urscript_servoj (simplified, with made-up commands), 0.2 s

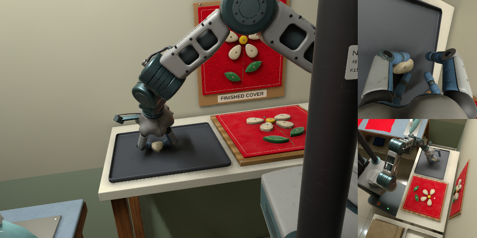R joints 1 -90 47 89 44 26 96, 451 453 24, 63 12 -77, 67 -59 45, 58, tips 0 -38 157, 40 0 157, 0 39 158, -38 0 157. Torso joints 538. Camera -361 307 409, 92 8 -38, 5 -100 -8
servoj([0.0227, -1.5679, 0.8122, 1.5528, 0.7658, 0.4586, 1.6762])
rq_move(163)
set_thumb([0.000, -0.038, 0.157])
set_index([0.040, 0.000, 0.157])
set_middle([0.000, 0.039, 0.158])
set_ring([-0.038, 0.000, 0.157])
set_torso([0.538])

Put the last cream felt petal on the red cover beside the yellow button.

servoj([0.0213, -1.5668, 0.8177, 1.5535, 0.7696, 0.4545, 1.6757])
rq_move(168)
set_thumb([0.000, -0.036, 0.156])
set_index([0.038, 0.000, 0.157])
set_middle([0.000, 0.038, 0.157])
set_ring([-0.036, 0.000, 0.156])
